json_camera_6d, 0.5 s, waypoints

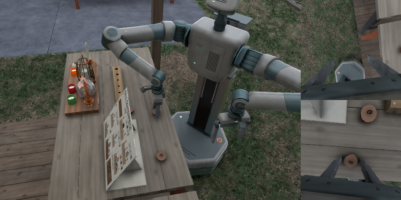R 36 70 1429, -2 72 70, -11 -69 71, 70. L 372 188 1135, 0 73 68, -99 10 -11, 128. Base. Camera 1065, 2 -72 -70
{"right": {"position": [0.036, 0.070, 1.429], "rotation": [-0.994, 0.062, -0.086, -0.106, -0.693, 0.714], "gripper": 0.070}, "left": {"position": [0.372, 0.188, 1.135], "rotation": [0.150, 0.677, -0.721, -0.989, 0.105, -0.108], "gripper": 0.128}, "base": [0.000, 0.000, 0.000]}

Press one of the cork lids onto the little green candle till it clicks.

{"right": {"position": [0.036, 0.068, 1.427], "rotation": [-0.994, 0.063, -0.086, -0.106, -0.693, 0.714], "gripper": 0.039}, "left": {"position": [0.373, 0.187, 1.136], "rotation": [0.149, 0.678, -0.719, -0.989, 0.106, -0.106], "gripper": 0.128}, "base": [0.000, 0.000, 0.000]}
